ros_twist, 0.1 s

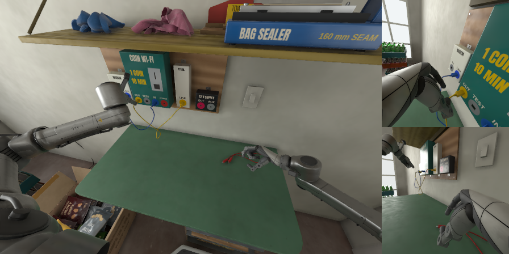R 564 -154 104, -11 69 -72, 76 52 38, 18, tips 16 26 122, 18 73 124, 7 47 80, -11 43 71. L 630 442 315, 69 -11 -71, -14 -99 2, 15, tips 16 -29 122, 18 -72 123, 7 -47 80, -11 -43 71. Base. Head 13 42. Camera 136 18 671, 72 17 -67, 23 -97 0

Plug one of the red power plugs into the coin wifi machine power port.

right_twist: {linear: {x: 0.149, y: 0.088, z: -0.119}, angular: {x: -0.58, y: 0.50, z: 0.48}}
right_gripper: {position: 0.016}
right_thumb: {thumb_x: -0.009, thumb_y: -0.041, thumb_z: -0.010}
right_index: {index_x: 0.008, index_y: -0.039, index_z: -0.021}
right_middle: {middle_x: 0.000, middle_y: 0.000, middle_z: -0.011}
right_ring: {ring_x: 0.000, ring_y: 0.000, ring_z: 0.000}
left_twist: {linear: {x: -0.090, y: -0.043, z: -0.049}, angular: {x: 0.10, y: -0.51, z: -0.83}}
left_gripper: {position: 0.015}
left_thumb: {thumb_x: 0.000, thumb_y: 0.000, thumb_z: 0.000}
left_index: {index_x: 0.000, index_y: 0.000, index_z: 0.000}
left_middle: {middle_x: 0.000, middle_y: 0.000, middle_z: 0.000}
left_ring: {ring_x: 0.000, ring_y: 0.000, ring_z: 0.000}
cmd_vel: {linear: {x: 0.000, y: 0.000}, angular: {z: 0.00}}
head: {pan: 0.00, tilt: 0.00}
